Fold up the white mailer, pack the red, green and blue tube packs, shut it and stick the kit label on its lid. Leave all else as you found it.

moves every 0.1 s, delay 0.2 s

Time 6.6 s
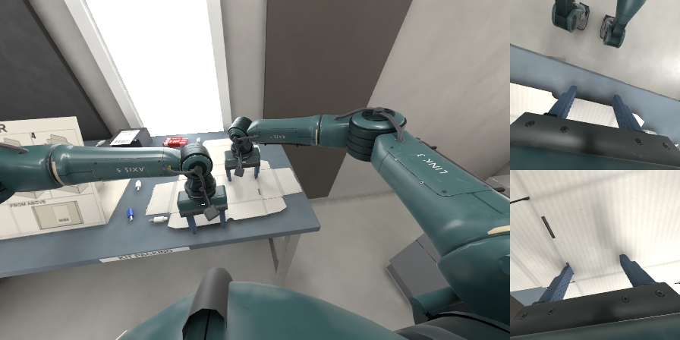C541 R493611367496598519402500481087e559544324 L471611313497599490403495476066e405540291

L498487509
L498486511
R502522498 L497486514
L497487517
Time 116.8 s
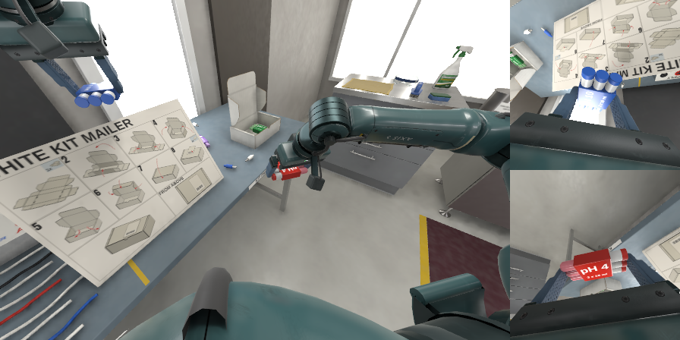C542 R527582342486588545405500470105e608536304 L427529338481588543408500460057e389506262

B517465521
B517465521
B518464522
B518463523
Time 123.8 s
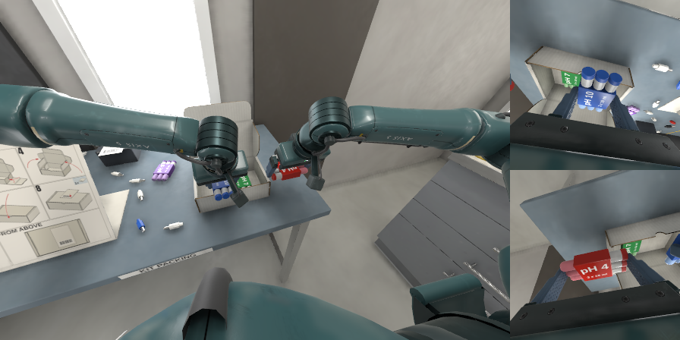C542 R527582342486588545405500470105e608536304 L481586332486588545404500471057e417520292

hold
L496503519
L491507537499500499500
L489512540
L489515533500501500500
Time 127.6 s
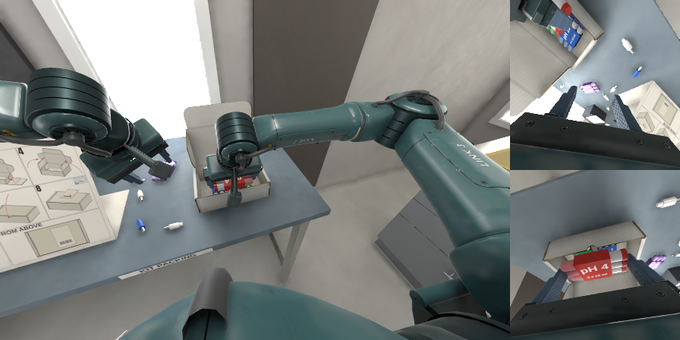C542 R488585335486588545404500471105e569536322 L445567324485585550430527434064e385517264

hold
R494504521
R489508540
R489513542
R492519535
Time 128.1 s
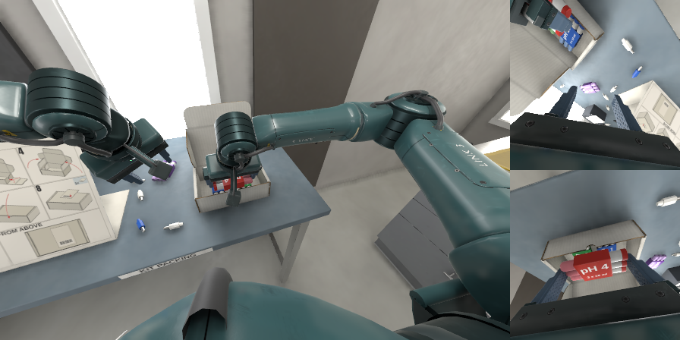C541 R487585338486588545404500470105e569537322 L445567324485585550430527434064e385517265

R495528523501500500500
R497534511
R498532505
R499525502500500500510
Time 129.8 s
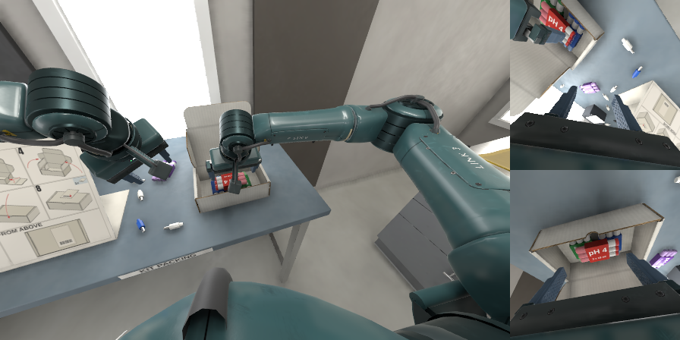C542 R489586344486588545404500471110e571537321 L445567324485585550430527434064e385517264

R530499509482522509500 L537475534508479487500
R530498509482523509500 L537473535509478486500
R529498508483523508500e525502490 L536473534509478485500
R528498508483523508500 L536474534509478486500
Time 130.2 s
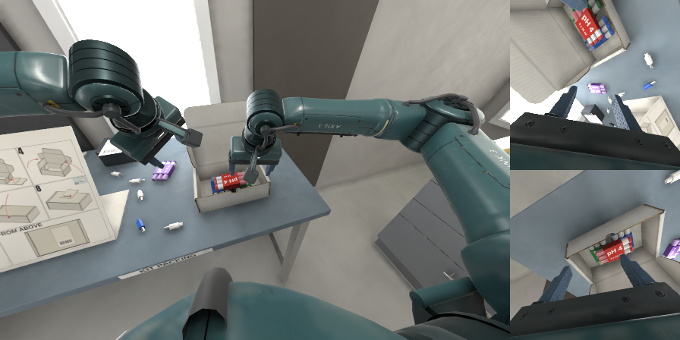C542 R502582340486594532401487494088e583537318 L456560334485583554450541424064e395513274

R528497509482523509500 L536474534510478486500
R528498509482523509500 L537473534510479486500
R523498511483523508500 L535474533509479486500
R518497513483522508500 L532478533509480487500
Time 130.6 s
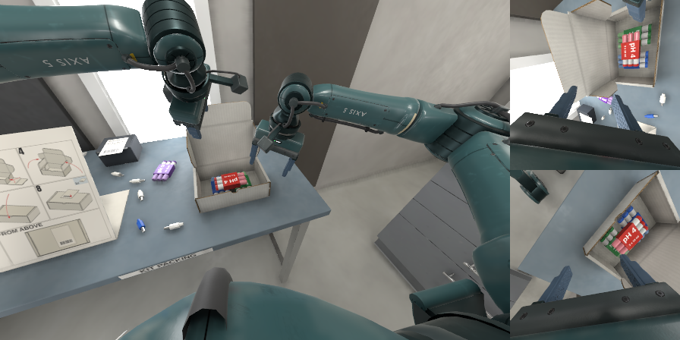C542 R515581344480597511408478533088e595540313 L472548350483578560489559420064e413509285

R512497516483522509500 L516501534506488492500
R505498519483523509500 L498523531503496497500
R497498522483523508500 L492521519
R491498524483522508500 L496508506
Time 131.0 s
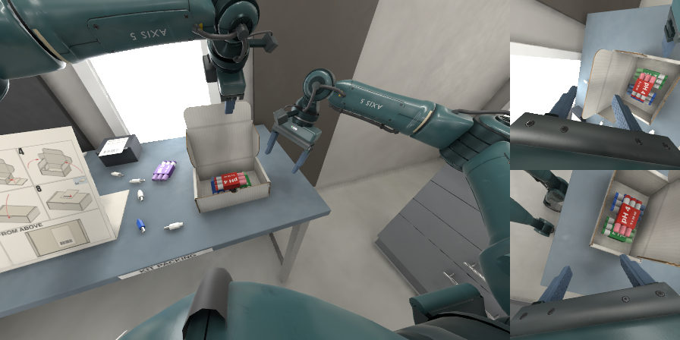C541 R523580350467594494429480568088e600542310 L485541364480575563521566428064e430509292

R489497526483522509500
R488500525484521508500
R488510514491513505500
R489520502498505502500
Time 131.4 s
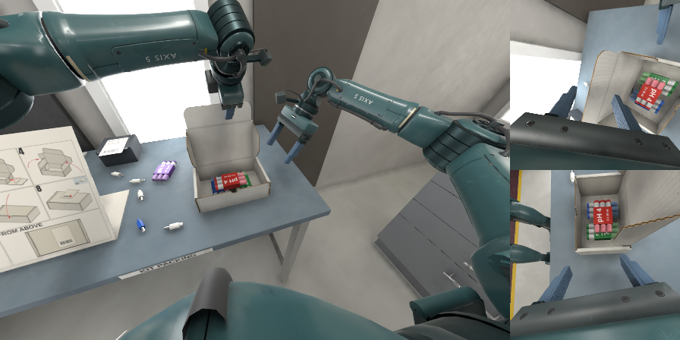C541 R520578360451586484459494591088e595545313 L483547369480574564522567429064e431512293

R490525496
R490524496
R494515498
hold
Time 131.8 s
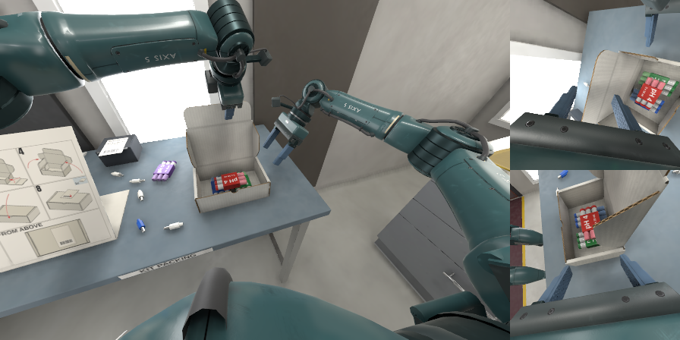C541 R515585363445582483471500596088e592549315 L483547369480574564522567429064e430512293

R500500500 L500500500
hold
hold
hold
hold
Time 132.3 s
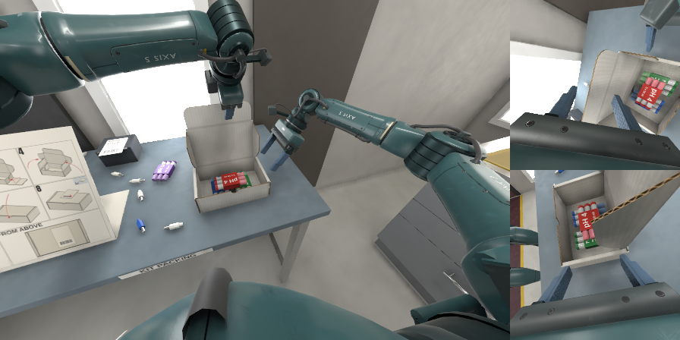C542 R514589363445582483471500596088e591551315 L483547369480574564522567429064e430512293

L501501500
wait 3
R495509497 L496512510
R491519495500499500500 L492523519500501500488
R492525496e496508501 L493526519502501501500
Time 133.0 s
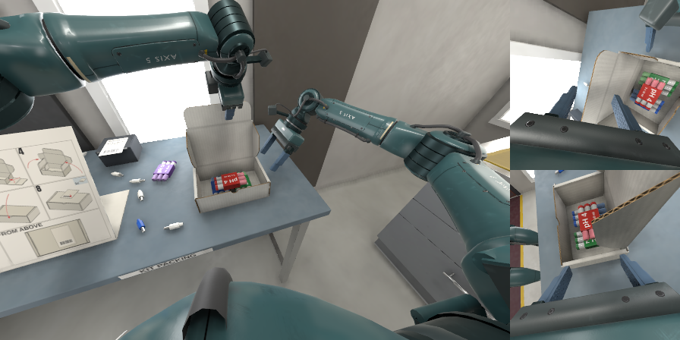C542 R514589363445582483471500596088e591551315 L483547369480574564522567429064e431512293

R496523498e498506500 L496520512506500502479
R500517499 L499512503511500503500e496501499
R501517499499500498500 L500507498515500505489
L501508496516500505500
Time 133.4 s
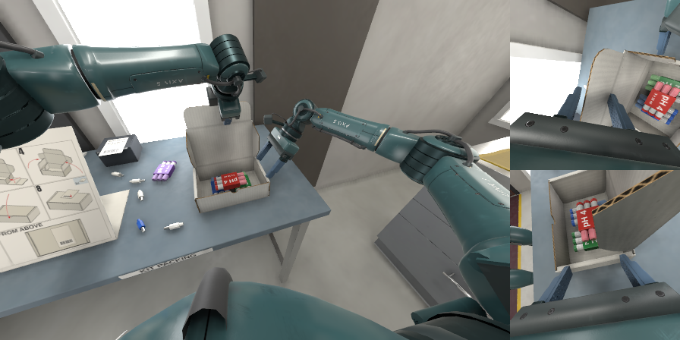C541 R511596362444581484470499595088e590554315 L481557376479571567520570432045e430518296

L500511497516500505490
L500513498516500505500
L500514499515499505491
L500511499516500505500
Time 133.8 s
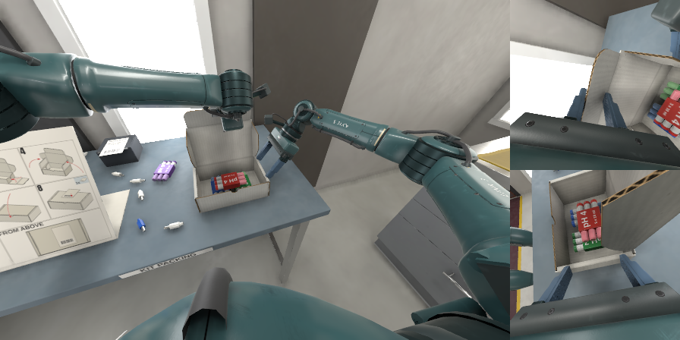C541 R511596363443581483470499595088e590554316 L481556374475549583514587453027e429516295

L500509500515500505500
L500507501509500503500
L500503500503500501515
L503493491501500500500
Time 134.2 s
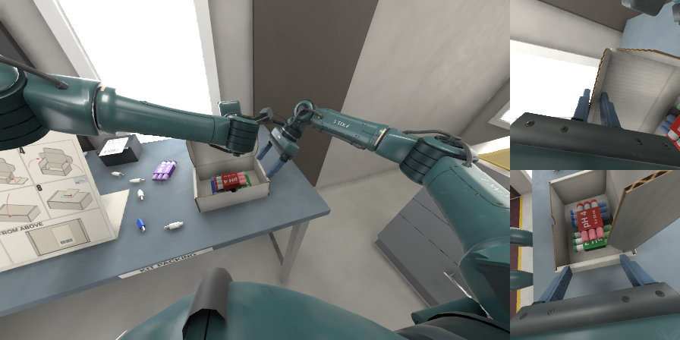C541 R511595362443580483470499595088e590554315 L482559373472525593507597476019e431518296

L505480482501499500530
L506468478
L507460481
L503462492
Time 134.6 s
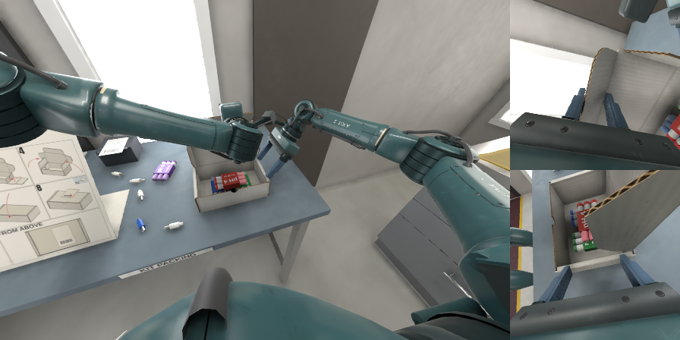C541 R511595362443580483470499595088e590554315 L483555368472521594506598480040e431516295

L499469503
L498483507500500500500
hold
hold
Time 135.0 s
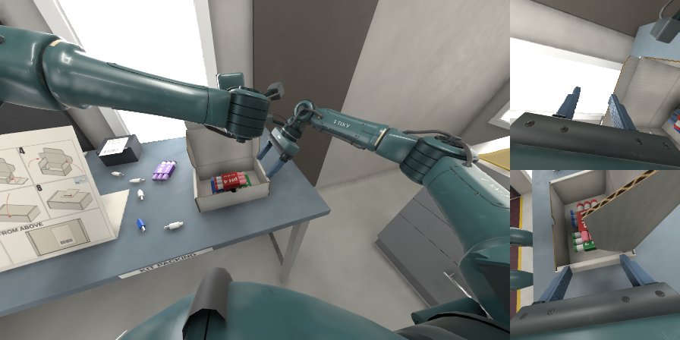C541 R511595362443580483470499595088e590554315 L484539363472521594506598480052e430507291

L500501502
hold
hold
L500502503
L500503504
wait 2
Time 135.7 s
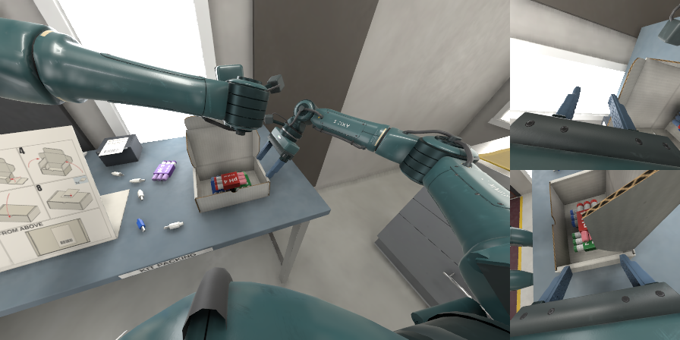C541 R511595362443580483470499595088e590554315 L484537364472521594506598480052e430507291

hold
L497508512
L494515521
L496519514
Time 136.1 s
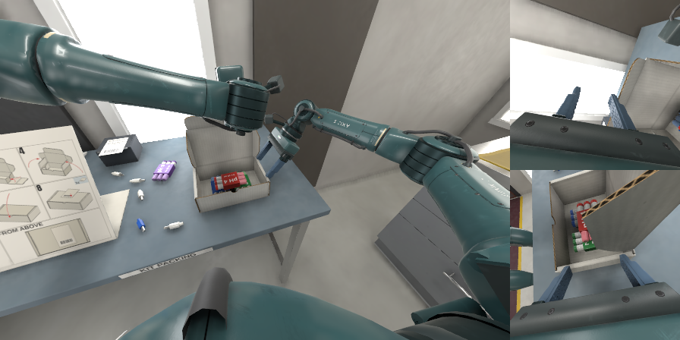C541 R511595362443580483470499595088e590554315 L484538365472521594506598480052e430507291

L500519502
L502523496e503505503
L502525494498500500500
L504525489492500498500
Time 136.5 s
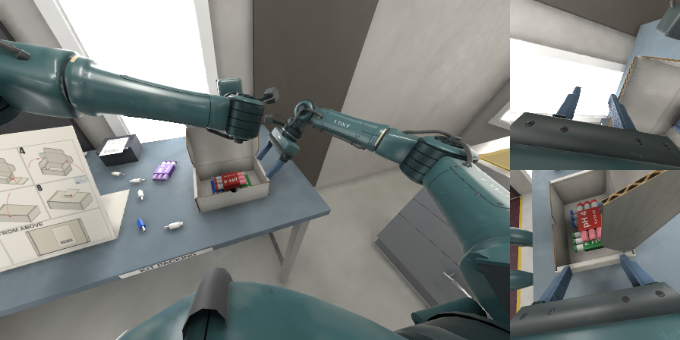C541 R511595362443581483470499595088e590554315 L483545368472521594506598480051e430511293

L506525482485500496500
L508528475482500494500
L509532472482500494500
L508536474481500494500
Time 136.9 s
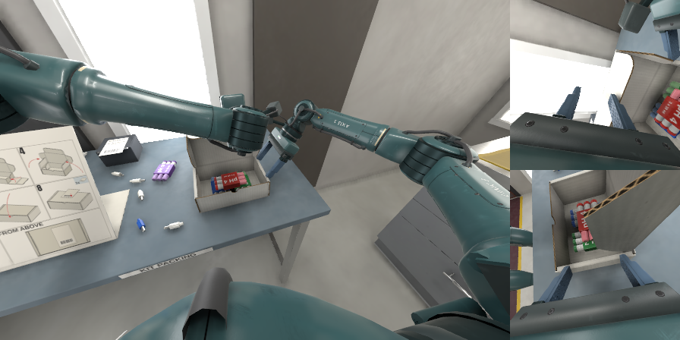C541 R511595362443581483470499595088e590554315 L485554361473534590510594467051e431513294

L507539479481500494500
L505542484482500495500
L504544487482500495500
L502540493481500494500
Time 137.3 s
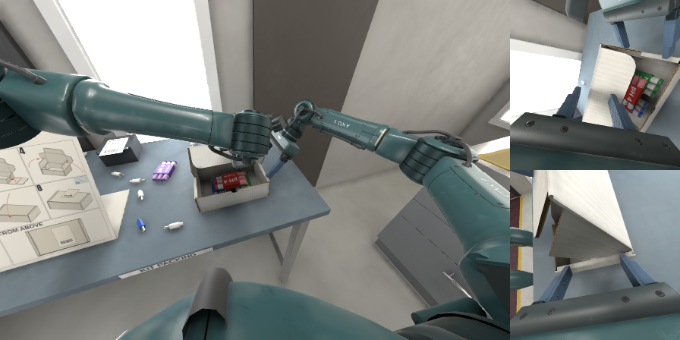C541 R511595362443581483470499595088e590554315 L489569350477559577517581443051e429517295

L500534498482500494500
L500527500485500495500
L500523500488500497500
L500520500492500498497
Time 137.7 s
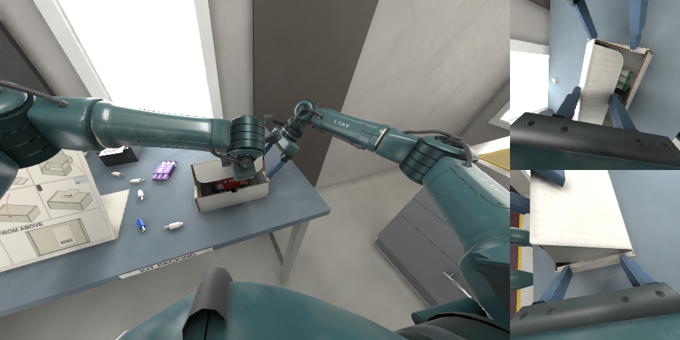C541 R511595362443581483470499595088e590554315 L490583346482579559523562425052e427526297

L500517499497500499510
L501511495499500500506
L502507490499500500506
L503509487
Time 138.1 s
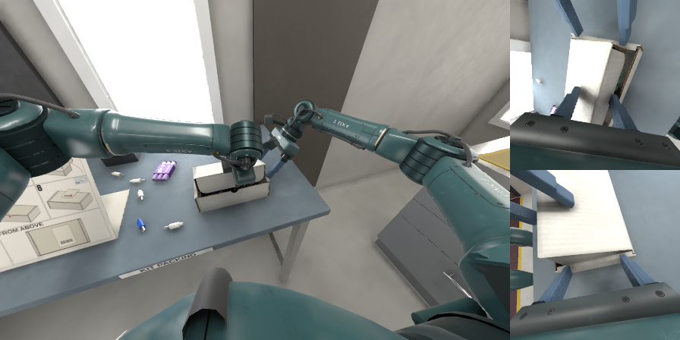C541 R511595362443581483470499595088e590554315 L490590345484584552524555420059e427530298

L504516485
L505523485
L505524488
L503522493
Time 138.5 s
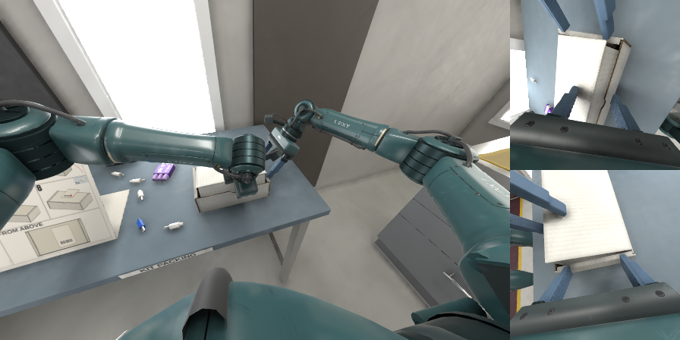C541 R511595362443580483470499595088e590554315 L492595339484584552524555420061e427532298

L501516498
L500509501
hold
L500506501
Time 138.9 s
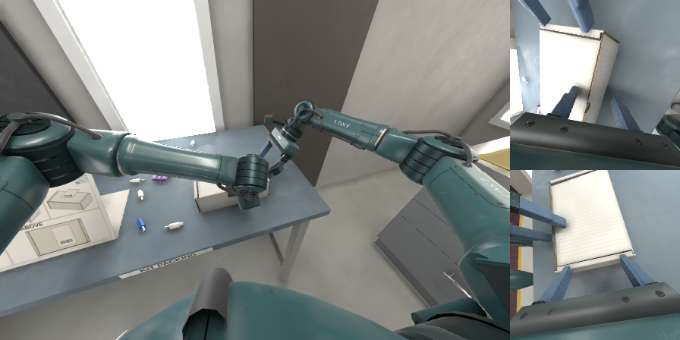C541 R511595362443581483470499595088e590554315 L493602336484583553524555420061e429536299

hold
hold
R503503499 L501485498499500500500
R506489501 L501464496500500499500
R511472504 L499454494501499496500e491474494
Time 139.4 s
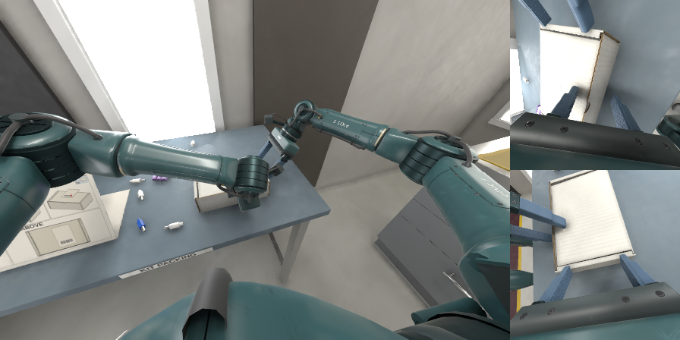C541 R511595362443581483470499595088e590554315 L493601336484583553524556420061e429536299

R516462508502500500460 L496457490500497492460e484478492
R520472518510501503460 L490465488499494485460e468489488
R522487527519503506460 L485473487497491477460e455500483
R522496532525503507460 L484475486496490473460
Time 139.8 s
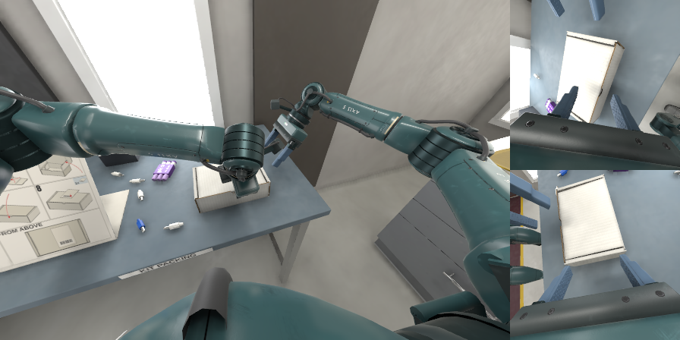C541 R516584364444582486470496595083e592549315 L492583332490584553532554422056e425527296

R522500535527503508460 L484475485497490473460
R522500536528503509500 L483475485497490474467
R523500535528503509500 L483474486496490474500
R523499534528503509500 L484473486496490473500
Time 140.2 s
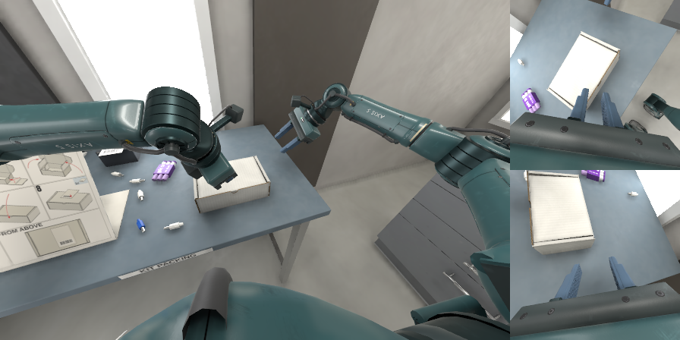C542 R526582379435574518477458588047e602550308 L484571325516585549560531426020e404529287

R523499534528503509500 L485475487497490475500
R522498534528503509500 L491485492498494485500
R522499531526503508500
R515500519516503505500
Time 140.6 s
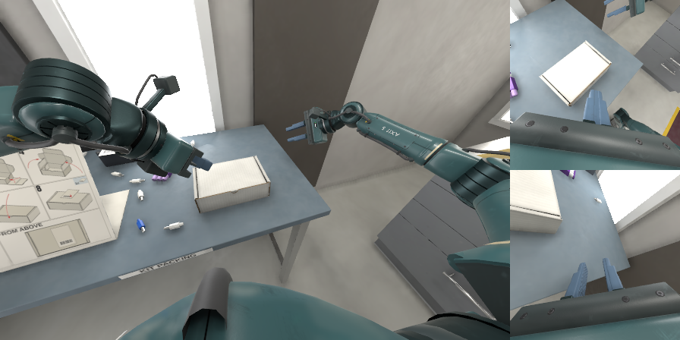C541 R537581394428550548488423563029e609557301 L478560320540577550577501436000e386534273

L500501500
R499499500
hold
hold
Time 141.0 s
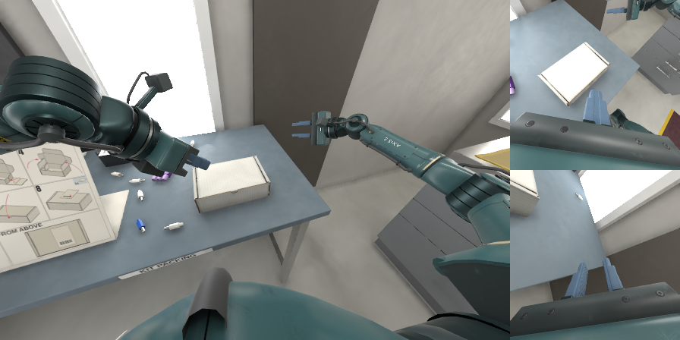C542 R541580400427535559495412547029e610564299 L477559319541577549577500436000e385535271

hold
hold
L500500499
hold
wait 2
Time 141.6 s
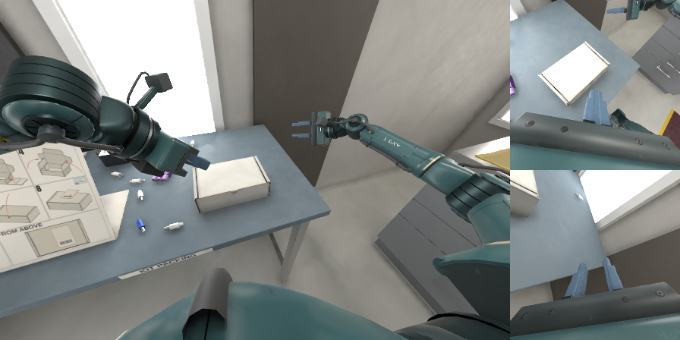C542 R541580400427536559495412547029e610564299 L477559319541577549577500436000e385535271

L500500500
B500503501
B500506501
B501508502
B501511503
B501513503
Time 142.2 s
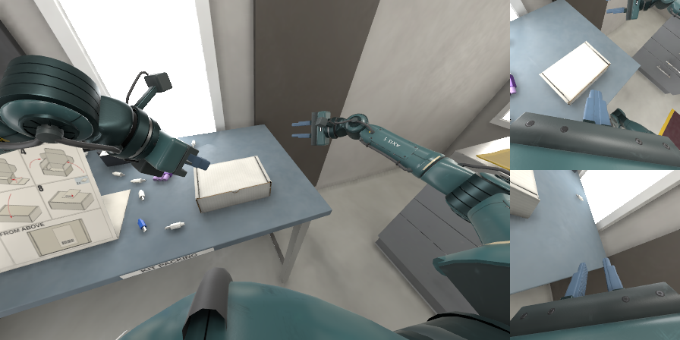C542 R541580400427536559495412547029e609564299 L477559319541577549577500436000e384535271

B502516503
R500500500 B502519504
B502521505
B502523506
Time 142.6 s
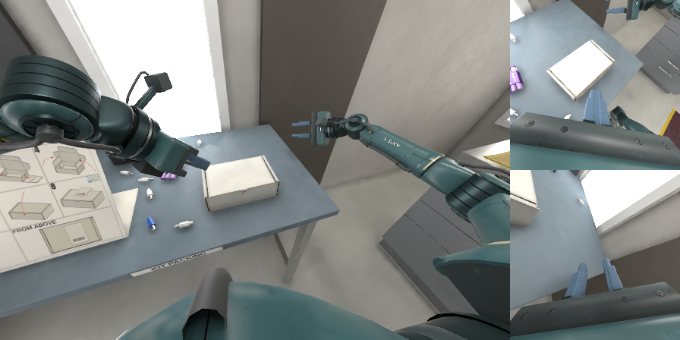C541 R541580400427535559495412547029e609564299 L477559319541577549577500436000e384535271

B502525506
B503528506
B503529507
B503531507
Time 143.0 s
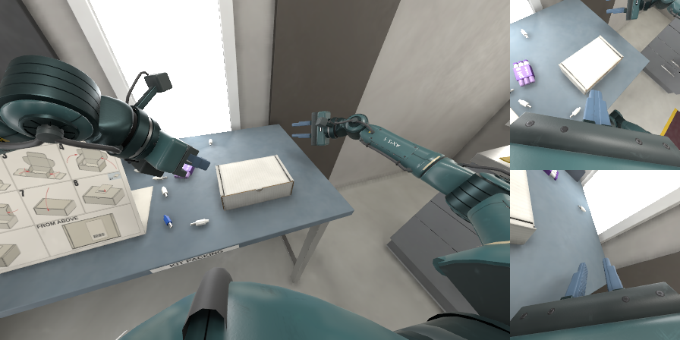C542 R541581400427536559495412547029e609564299 L477559319541577549577500436000e384535271

B503533507
B503534508
B503535509
B503536509
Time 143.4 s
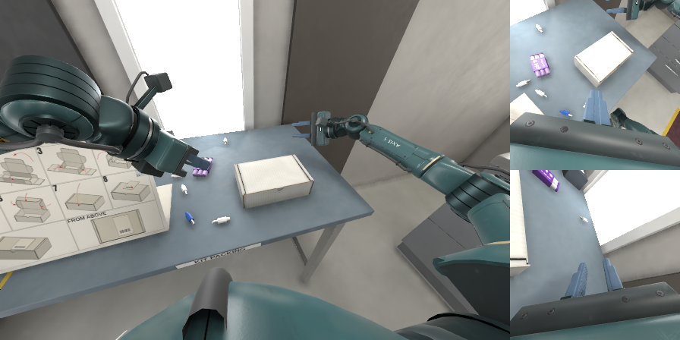C542 R541581400427536559495412547029e609564299 L477559319541577549577500436000e384535271

B503538508
B503538508
B503539509
B504539510
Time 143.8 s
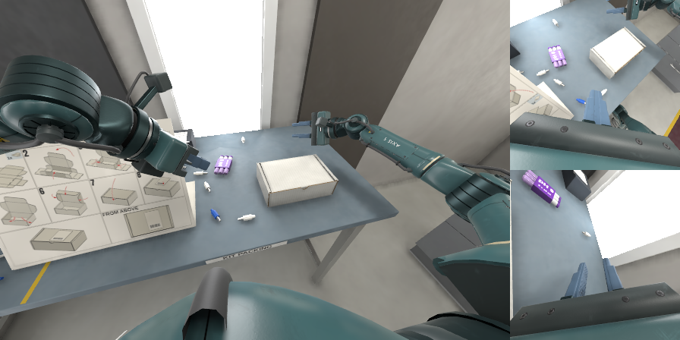C542 R541581400427536559495412547029e609564299 L477559319541577549577500436000e385535271

B504539509
B503539509
B503539509
B503538509
